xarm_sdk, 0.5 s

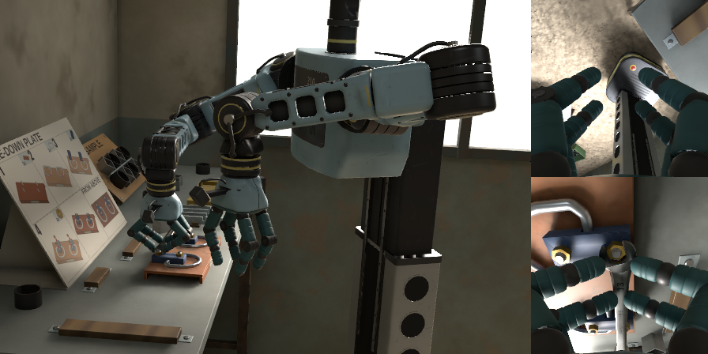R 399 -86 34, -3 -11 -99, 90 -43 2, 18, tips 19 -18 108, 19 16 108, -19 11 109, -19 -9 109. L 341 337 170, -1 1 -100, 47 -88 -1, 33, tips 19 25 131, 19 -25 131, -19 -25 131, -19 25 131. Base. Camera 591 1291 546, -28 -93 -24, -96 28 4
right.set_servo_cartesian([398.6, -86.0, 33.8, 178.9, 6.6, 64.3])
right.set_gripper_position(139)
right.move_thumb(18.6, -18.1, 107.9)
right.move_index(18.6, 16.3, 107.8)
right.move_middle(-18.6, 11.4, 108.8)
right.move_ring(-18.6, -9.3, 108.8)
left.set_servo_cartesian([340.7, 336.7, 170.5, -179.4, 0.0, 28.1])
left.set_gripper_position(252)
left.move_thumb(18.8, 24.8, 131.1)
left.move_index(18.6, -24.5, 131.4)
left.move_middle(-18.6, -24.9, 130.9)
left.move_ring(-18.6, 24.5, 131.2)
base.move(0.0, 0.0, 0.0)

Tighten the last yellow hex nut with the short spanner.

right.set_servo_cartesian([389.4, -80.2, 34.4, 178.9, 6.7, 40.8])
right.set_gripper_position(28)
right.move_thumb(18.6, -7.6, 100.6)
right.move_index(18.6, 2.5, 97.1)
right.move_middle(-18.6, -6.5, 90.9)
right.move_ring(-18.6, 5.8, 95.5)
left.set_servo_cartesian([340.5, 336.6, 170.5, -179.4, 0.0, 28.1])
left.set_gripper_position(253)
left.move_thumb(18.8, 24.4, 131.1)
left.move_index(18.6, -24.6, 131.3)
left.move_middle(-18.6, -25.6, 130.8)
left.move_ring(-18.6, 24.7, 130.7)
base.move(0.1, 0.2, 0.0)
